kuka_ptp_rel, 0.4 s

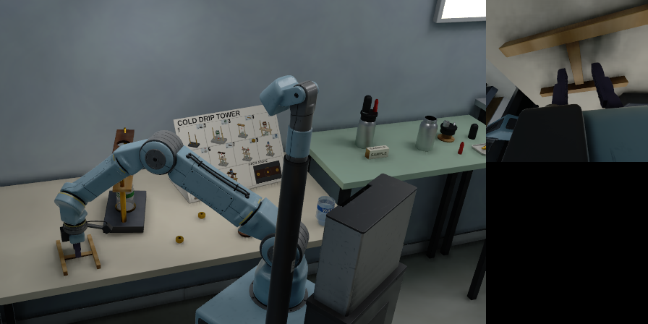R joints -23 55 6 78 -22 55 -45, 612 276 26, 0 -1 -100, 89 -46 0, 34. Torso joints 417. Base. Camera -628 1089 1159, 54 -69 -49, -76 -64 6

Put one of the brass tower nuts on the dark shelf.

PTP_REL {A1 0.39, A2 1.43, A3 0.00, A4 -0.77, A5 0.10, A6 -1.06, A7 0.01}
